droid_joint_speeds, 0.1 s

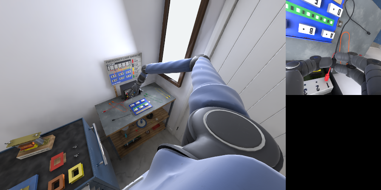R joints 82 67 -102 89 -48 19 20, 793 -481 919, 20 47 -86, -14 88 45, 5, tips 0 -14 158, 15 13 159, -15 14 160. Torso joints 819. Base. Head -41 41. Camera 119 -65 1642, 56 -49 -67, -66 -75 0

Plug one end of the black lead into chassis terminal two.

[-0.03, -0.35, -0.03, -0.81, -0.28, 0.68, -0.08, 1.00, 0.000, 0.000, 0.000, 0.000, 0.000, 0.000, 0.000, 0.000, 0.000, 0.000, 0.000, 0.000, 0.00, 0.00, 0.00]
